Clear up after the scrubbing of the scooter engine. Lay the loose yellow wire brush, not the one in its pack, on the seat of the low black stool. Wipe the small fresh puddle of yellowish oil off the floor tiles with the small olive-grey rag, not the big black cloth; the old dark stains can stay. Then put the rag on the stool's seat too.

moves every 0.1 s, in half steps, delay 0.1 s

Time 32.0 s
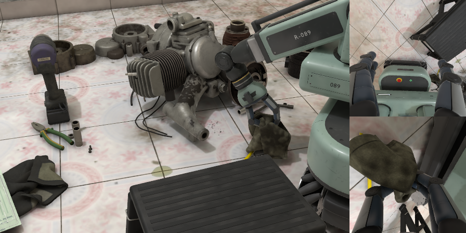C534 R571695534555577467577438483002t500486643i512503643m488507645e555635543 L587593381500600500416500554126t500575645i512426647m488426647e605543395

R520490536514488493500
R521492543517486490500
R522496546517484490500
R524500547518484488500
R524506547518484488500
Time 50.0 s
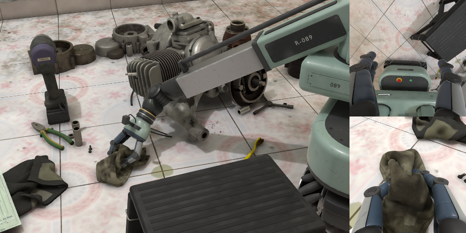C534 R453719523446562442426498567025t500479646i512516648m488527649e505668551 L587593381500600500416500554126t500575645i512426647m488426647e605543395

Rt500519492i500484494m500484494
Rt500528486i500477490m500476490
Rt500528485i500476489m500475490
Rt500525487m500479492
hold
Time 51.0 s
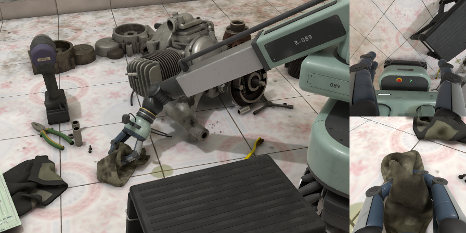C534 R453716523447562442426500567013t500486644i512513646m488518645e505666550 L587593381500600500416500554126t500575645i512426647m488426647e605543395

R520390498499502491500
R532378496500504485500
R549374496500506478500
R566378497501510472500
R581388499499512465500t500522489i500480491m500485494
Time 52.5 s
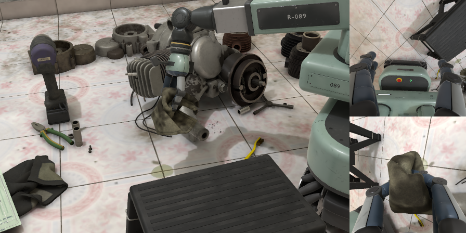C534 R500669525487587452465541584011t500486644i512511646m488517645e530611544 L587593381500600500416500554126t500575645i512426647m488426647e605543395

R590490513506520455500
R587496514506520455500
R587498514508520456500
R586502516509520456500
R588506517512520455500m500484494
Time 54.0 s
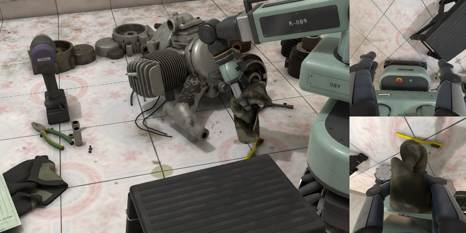C534 R554679535547582467534517593010t500487643i512511645m488516645e545619543 L587593381500600500416500554126t500575645i512426647m488426647e605543395

R589542521524516462500
R583542519525516465500
R573542517521512470500
R561542514519510475500t500523488
R547540513514508482500
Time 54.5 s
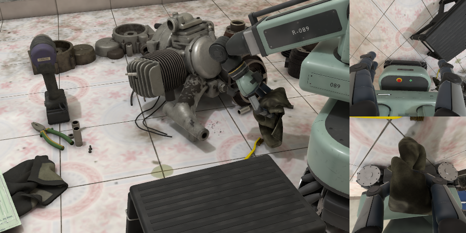C534 R571687539562573473545494589009t500487643i512511645m488516645e552630543 L587593381500600500416500554126t500575645i512426647m488426647e605543395

R533538509512506487500
R519526506508504492500
hold
hold
R500500500
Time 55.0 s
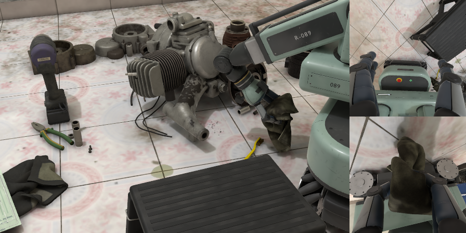C534 R577693540567570476547485587009t500488643i512511645m488516645e554637544 L587593381500600500416500554126t500575645i512426647m488426647e605543395

hold
hold
hold
hold
hold
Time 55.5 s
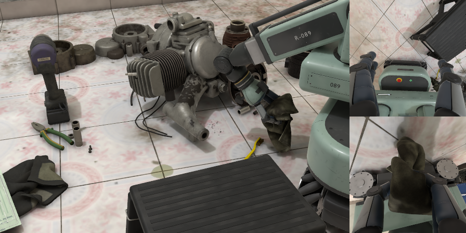C534 R577694540567570476547485587009t500488643i512511645m488516645e554637544 L587593381500600500416500554126t500575645i512426647m488426647e605543395

hold
R494512504504502502500
R487526510508500508500
R481540516511500511500
R475546518512500513500
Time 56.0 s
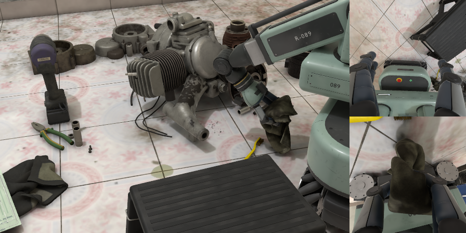C534 R576696541565572477547485587009t500488643i512511646m488516645e554638544 L587593381500600500416500554126t500575645i512426647m488426647e605543395

R472548521512500513500
R467544523510500513500i500479490
R459536526508500512500
R453526530507500509500
R448516533505500509500
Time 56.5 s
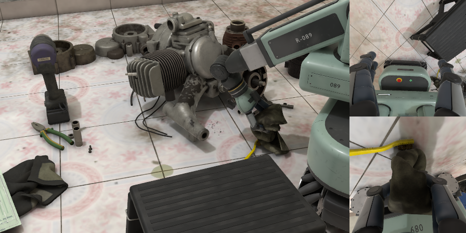C534 R569706546559579482548483586008t500488643i512511646m488516645e551643545 L587593381500600500416500554126t500575645i512426647m488426647e605543395

R446508532504500506500
R449502529
R455500525503500503500
R470498516
R484498508
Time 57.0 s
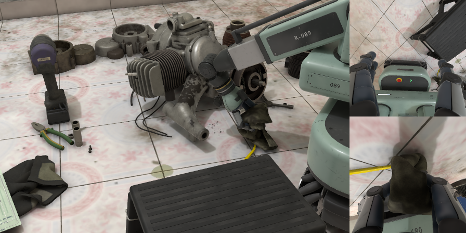C534 R559708552556581484549483586008t500488643i512511646m488516645e543645550 L587593381500600500416500554126t500575645i512426647m488426647e605543395

hold
hold
hold
hold
hold
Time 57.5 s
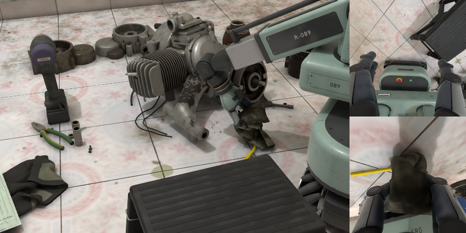C534 R558708553556581484549483586008t500488643i512511646m488516645e542645551 L587593381500600500416500554126t500575645i512426647m488426647e605543395

hold
R511498489497502501500
R522500479
R533500468495502502500
R537498463493502501500
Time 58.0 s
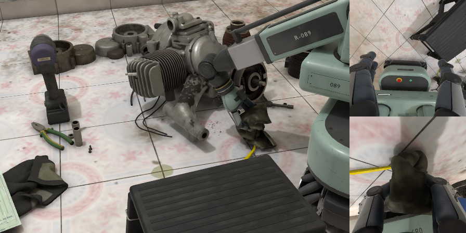C534 R560708551555581483549484586008t500488643i512511646m488516645e543645550 L587593381500600500416500554126t500575645i512426647m488426647e605543395

R534498464493502501500
R530500469493502501500
R522500479t500510495i500491496m500494498
Rt500487502i500514501m500512502
R504498495500500500500t500470503i500529501m500525502
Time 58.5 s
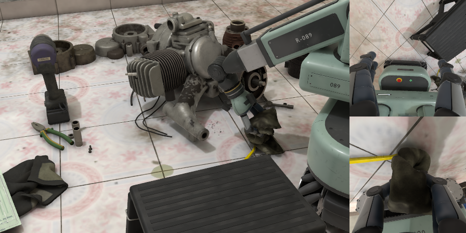C534 R566708544554581479550489586011t500487643i512513646m488517645e550644546 L587593381500600500416500554126t500575645i512426647m488426647e605543395

Rt500469502i500529500m500526501
R500498500t500475499i500526498m500522499
Rt500491499i500518498m500512499
Rt500499500i500505500m500502500
R499494502t500495500i500505500m500505500
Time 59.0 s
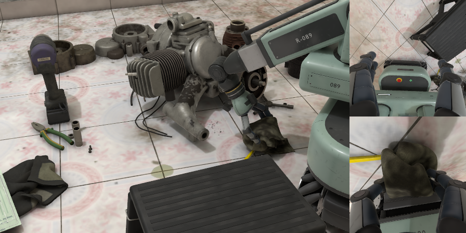C534 R566708544554581479550489586077t500453645i512548646m488547646e550644546 L587593381500600500416500554126t500575645i512426647m488426647e605543395

R492482503t500483500i500514500m500516500
R482464506t500472500i500525500m500527500
R471446508t500479501
R468434504497502501500t500490500
R475434487488504502500t500495499i500503500
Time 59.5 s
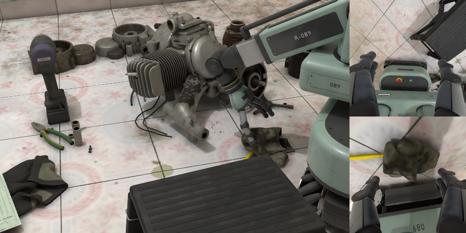C534 R563702545554581479550489586126t500428646i512572646m488573647e549641546 L587593381500600500416500554126t500575645i512426647m488426647e605543395

R488440465481506503500t500497499
R503456445475508503500t500498499
R514470434472508504500
R520480430470510505500
R523486429470510505500
